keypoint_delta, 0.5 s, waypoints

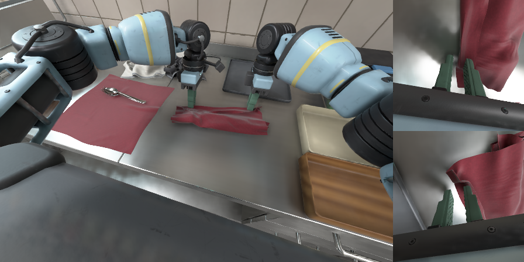R 199 371 384, -5 99 -16, -21 -17 -96, 18. L -17 370 395, -5 97 -24, -22 -24 -94, 18. Base. Head 17 54. Camera 391, 0 81 58, 100 0 0

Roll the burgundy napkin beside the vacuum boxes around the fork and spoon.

R501491504 L501491505 B500500500
